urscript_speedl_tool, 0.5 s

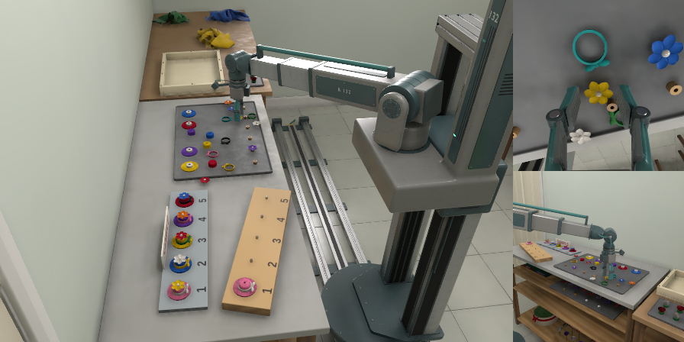R -76 911 1616, 0 100 0, 18 0 98, 45. Base. Camera 944, 0 59 80, 100 0 0

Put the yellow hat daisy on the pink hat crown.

speedl(in_tool([0.000, 0.000, 0.002, 0.00, 0.00, 0.00]), a=5)
rq_move(242)
set_base([0.000, 0.000, 0.000])
